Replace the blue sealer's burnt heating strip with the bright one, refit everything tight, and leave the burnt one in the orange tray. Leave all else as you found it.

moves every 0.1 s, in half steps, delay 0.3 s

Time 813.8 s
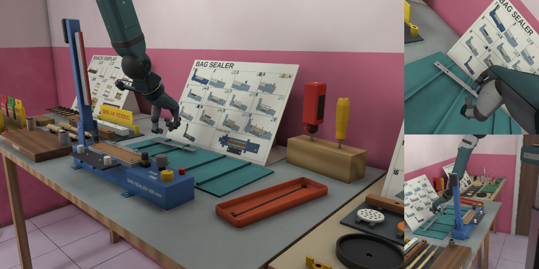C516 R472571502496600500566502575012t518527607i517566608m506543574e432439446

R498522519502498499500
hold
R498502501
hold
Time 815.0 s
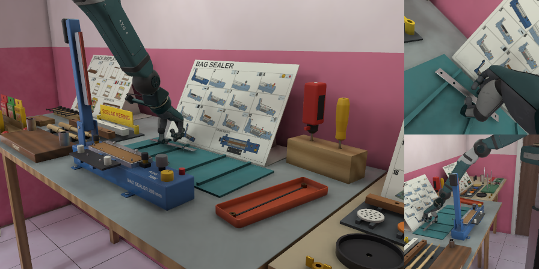C516 R473584514495600500565503576012t518527607i517566608m506543574e426463444

hold
R502498499
hold
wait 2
Rt500505500i501495500
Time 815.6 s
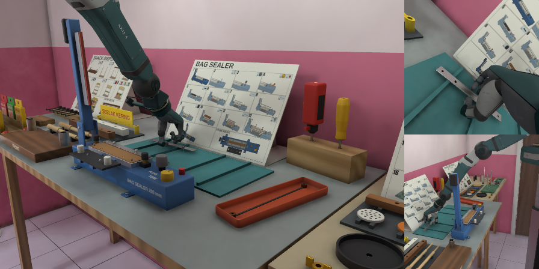C516 R474585514495600500565503576012t518527607i517566608m506543574e425466444

hold
Ri501495500
Ri501495500
Rt500501500i501495500
Rt499498500i500495500
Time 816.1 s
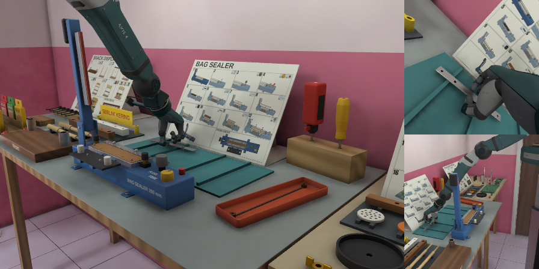C516 R474585514495600500565503576006t518531607i518562608m506543574e425466444

Rt500499499i500499499
Rt500502498i500498498m500500498
Rm500500497
Rt500504498i500496498m500500497
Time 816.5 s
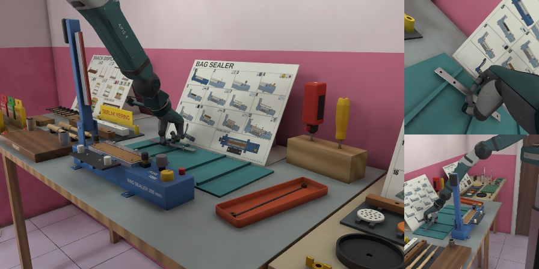C516 R474585514495600500565503576004t518531607i519558609m506543574e425465444

Rm500500497
Rm500500497
Rm500500497
R500498500
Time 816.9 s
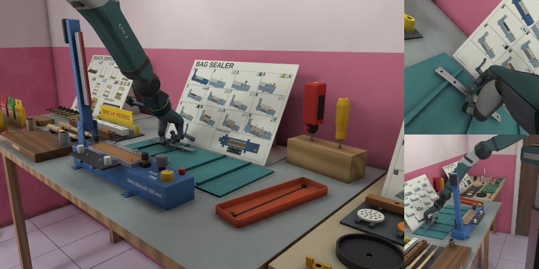C516 R474585514495600500565503576004t518532607i518559608m507543571e425466444

R500496500m500500497
R500492500
R500490500
R500486500i501495498m500501498
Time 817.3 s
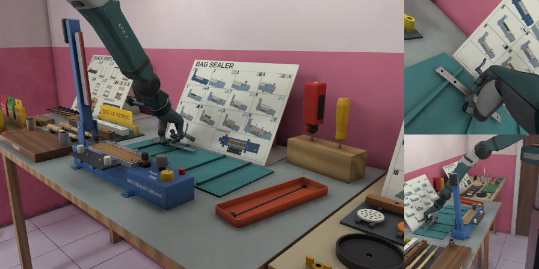C516 R474585514495600500565503576004t518532607i518559608m507543568e425465444

R500482500
R500484500
R500490500
hold
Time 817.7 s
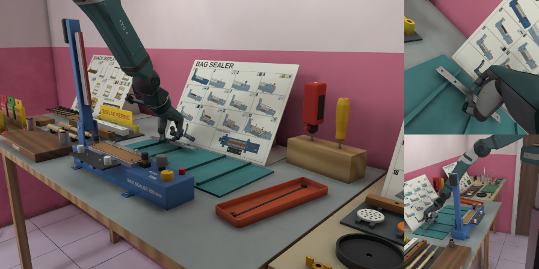C516 R474583514495600501565503576004t518532607i518559608m507544565e426463444

hold
R501490493
R500478487
R502466477500502500500
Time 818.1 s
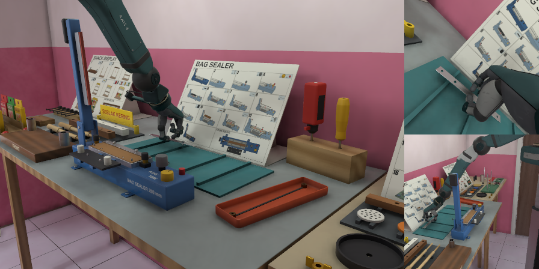C516 R474581514495600501565503576004t518533607i518559609m507544564e426460445

R499464465500504500500
R497464451
R493470437499504498500
R491474429501504497500
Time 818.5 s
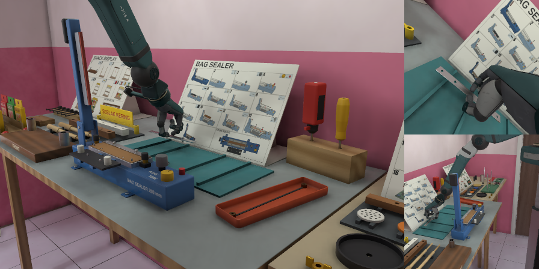C516 R474576511496600501566502575004t518533607i518559609m507544564e428453446

R488474428501504497500
R486474429499504498500
R484478428499506498500
R477482431
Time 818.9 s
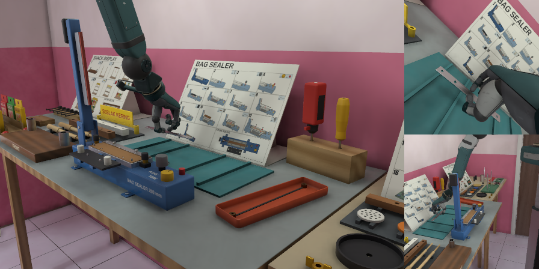C516 R472570496498600502568500573004t518533607i518559609m507544564e433436445

R469482433500504500500
R461484436
R458488438498502501500
R454494440
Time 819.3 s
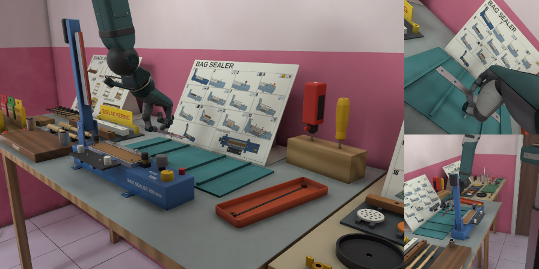C516 R468566484499600502570499571004t518533607i518559609m507544564e435429443

R451496443
R448498445
R446500446t499502499i501494497
R447502448
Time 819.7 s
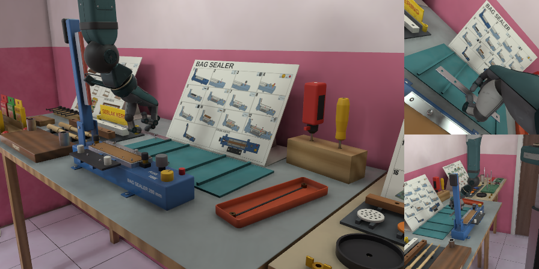C516 R459563471499600502571500570004t518533607i518559609m507544564e436423442

R448504451
R457512460
R468522471
R484526485
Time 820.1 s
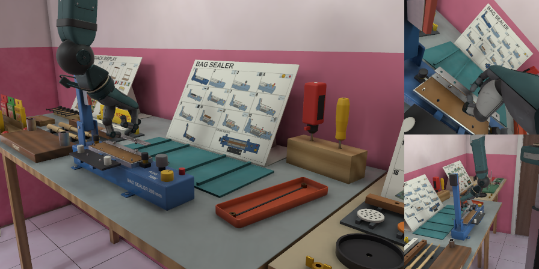C516 R447563459499600502571500571004t517532607i518558608m507544564e436423442

R496524495
R500516500
hold
hold
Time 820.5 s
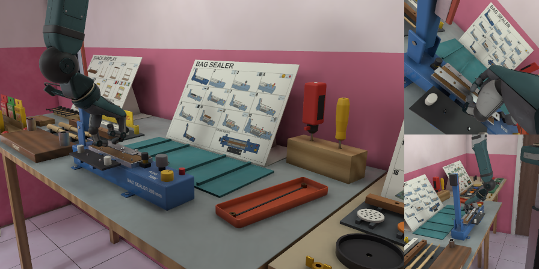C516 R443568456499600502571500571004t517532607i518558608m507544564e436427442

hold
R500496500499504503500
R500494500501508506500
hold
R500498500
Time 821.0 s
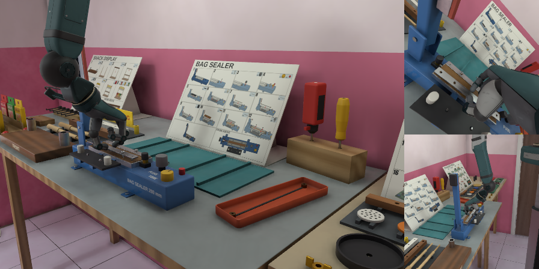C516 R442569455499600502571500571004t517532607i518558608m507544564e436430442

hold
hold
R502500499499502503500
R503500501497502504500
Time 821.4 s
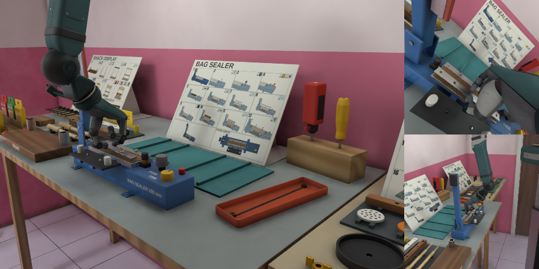C516 R442568455496600502573502568004t517532607i518558608m507544564e436428442

hold
hold
hold
hold
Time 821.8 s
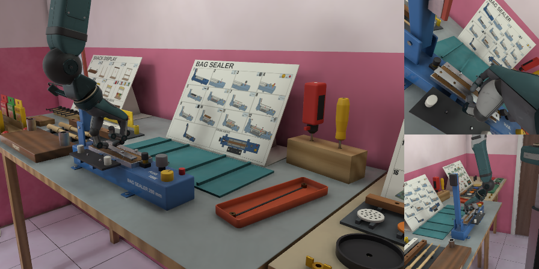C516 R443568456494600501574504568004t517532607i518558608m507544564e436428442

R499502498
hold
R500504500
R500506500
R498506501
R500504500
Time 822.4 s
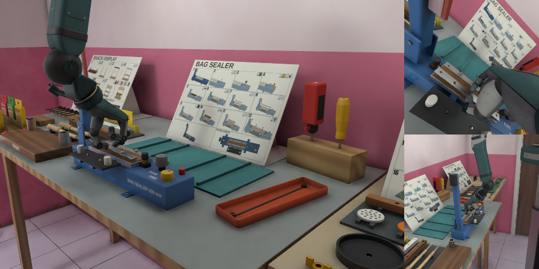C516 R443569455494600501574504568004t517532607i518558608m507544564e436428442

R500504500
hold
hold
hold
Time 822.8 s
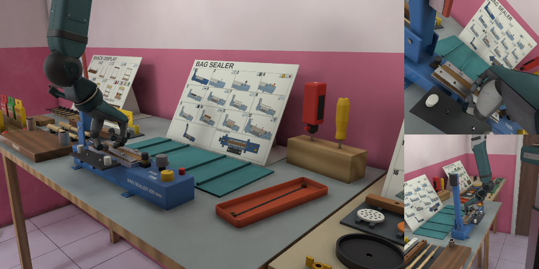C516 R443570456494600501574504568004t517532607i518558608m507544564e436429442

hold
R501498502
hold
hold
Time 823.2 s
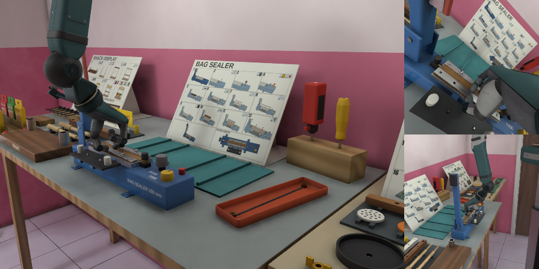C516 R443570455494600501574504568004t517532607i518558608m507544564e436430442

hold
R500502500
R500504500
R500504500
R500502500
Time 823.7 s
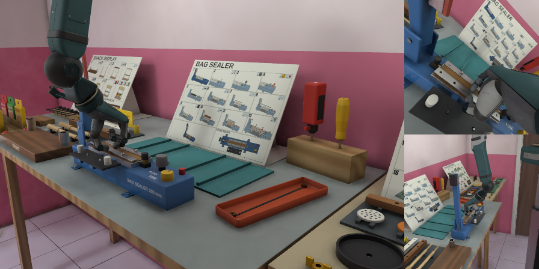C516 R443570456494600501574504568004t517532607i518558608m507544564e436429442

R500502500
hold
hold
hold
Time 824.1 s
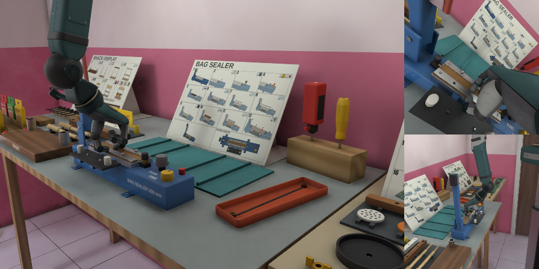C516 R443571456494600501574504568004t517532607i518558608m507544564e436430442

Ri501496498
Rt500501499i500498499
Rt500499500i500501500
Rt500497500i500503500
Rt500495500i500505500
Ri499507500m500499504
Rt500498499m500500506
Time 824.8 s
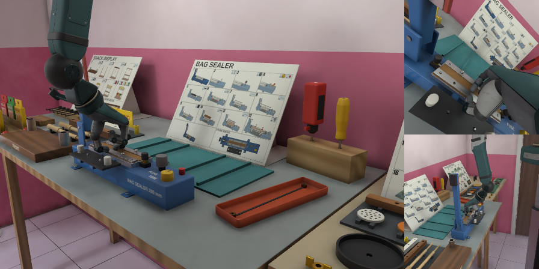C516 R443571456494600501574504568005t517532607i518559608m507544564e436430442

Ri499503499m500500506
Rm500500506
hold
hold
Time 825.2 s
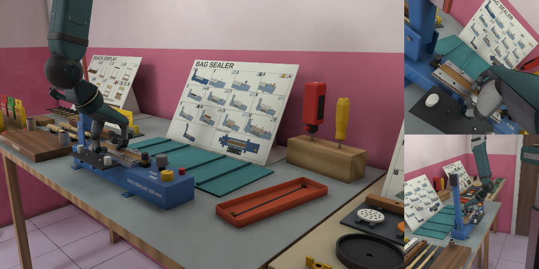C516 R443571456494600501574504568012t517527607i517566608m507544569e436430442

R496488500
R490476502502498499500
R493480503m500500501
hold
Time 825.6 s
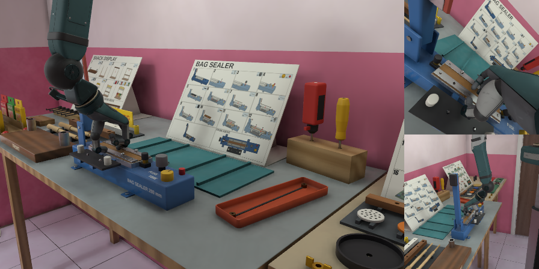C516 R443571456494600501574504568012t517527606i517566608m507544573e436430442

hold
R518492514
R537484527499500498500t500503499i500498499m500500499
R558488539500500496500t500501500i500500501m499500500
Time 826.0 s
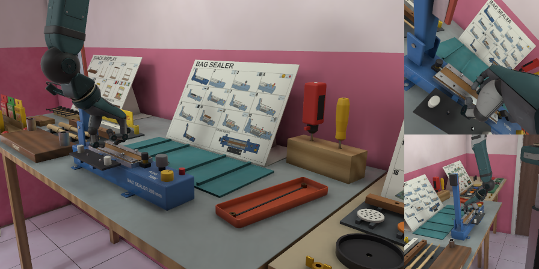C516 R441568456495600502573503568012t517527606i517566608m507544574e435427443

R571500544499498494500t500502499i500498499m500500499
R579508547t500503499i500497499m500500497
R579512547500500496500t500500501i500499500m500500501
R577520541503506496500t500501500i500498500m500500501
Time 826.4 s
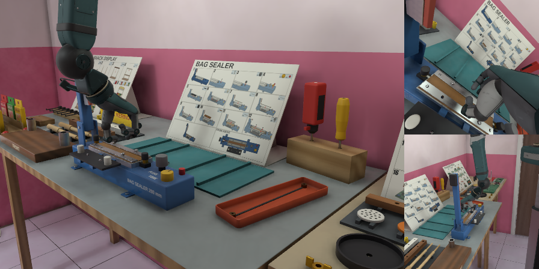C516 R450566462496600502573502568011t517529606i517565608m506543574e436425442

R576530535506510499500t500499501i500501501
R567548524509516500500
R554560517512516501500
R530558508509512500500
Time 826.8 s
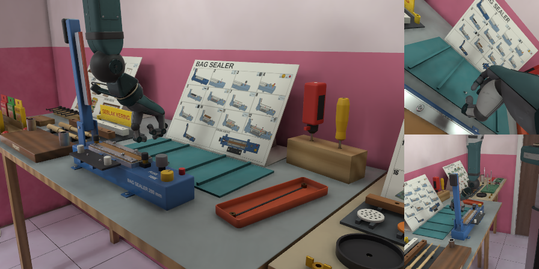C516 R466570471499600502574500567008t517530606i518564607m506543574e438429440

R512548503
R502528499
hold
R502500499
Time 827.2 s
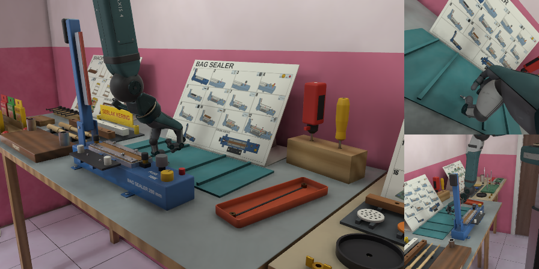C516 R475582475498600508580497559009t517530606i518564608m506543574e440445437

hold
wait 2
R497504499
R497508499
R497512499
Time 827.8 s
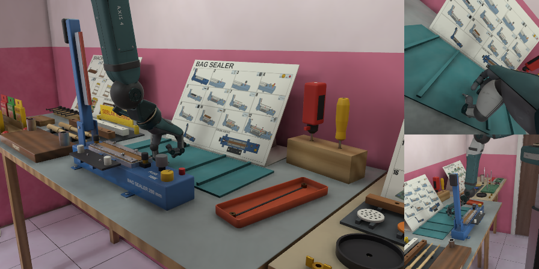C516 R476583475499600508580496559009t517530606i518564608m506543574e440446437

R498512501
R500512500
R500510500
R500508500
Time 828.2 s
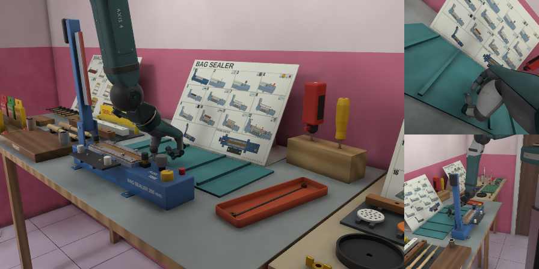C516 R475585474499600508580496559009t517530606i518564608m506543574e440448437

hold
R500502500
hold
hold
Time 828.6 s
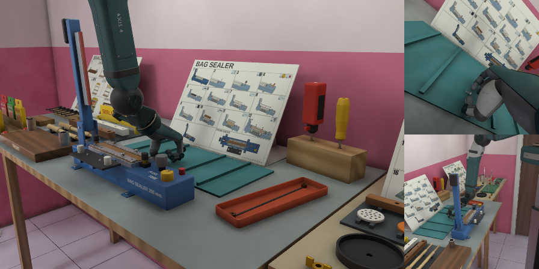C516 R475587475499600508580496559009t517530606i518564608m506543574e440450436

hold
hold
R500502500
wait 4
R498500501
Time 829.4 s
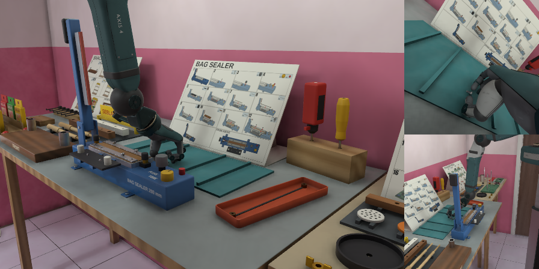C516 R475587475499600508580496559009t517530606i518564608m506543574e440450436

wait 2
Rt501500500
Rt500505500i500495500
hold
Ri500495500
Rt500502500i501495500
Ri500495500
Rt500501500i500495500
Rt500502500i500495500
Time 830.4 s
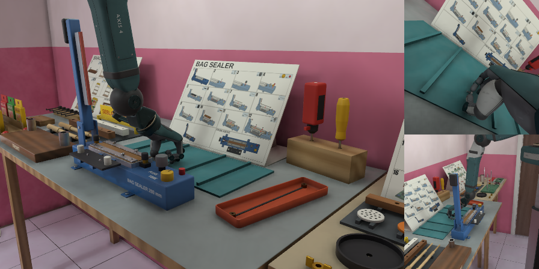C516 R475587475499600508580496559003t517534606i518560608m506543574e439450436

Rt500499499i500499499
Rt501500499i501498498m500500498
Rm500500497
Rt500503499i500498499m500500497
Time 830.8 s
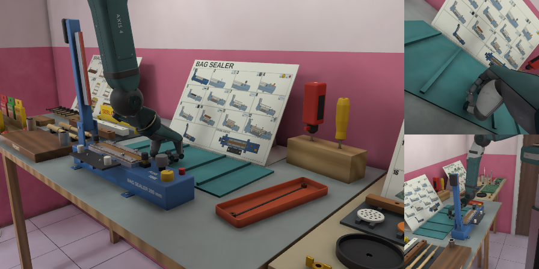C516 R475587475499600508580496559000t517535607i519555609m506543574e439450436

Rm500500497
Rm500500497
hold
hold
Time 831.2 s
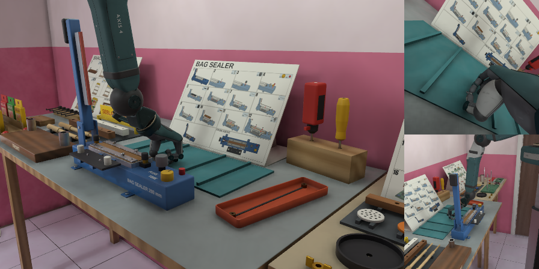C516 R475587475499600508580496559000t518535606i519555607m507544571e439450436

hold
hold
R500498500
hold
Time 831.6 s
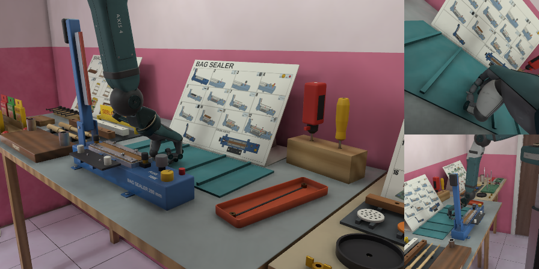C516 R475587475499600508580496559000t517535606i519555608m507544568e439450436

R500496500
R500496500
hold
hold
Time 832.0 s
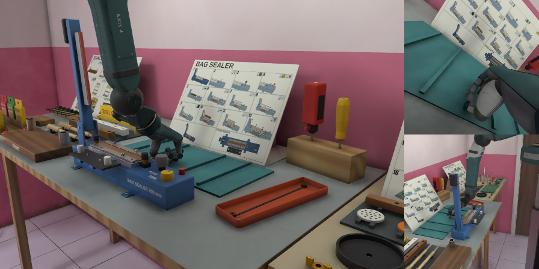C516 R475587475499600508580496559000t517535606i519555608m507544568e440450436

hold
R504498505504506503500
R507498510507512506500
R508498512511516508500
R508498512512518507500
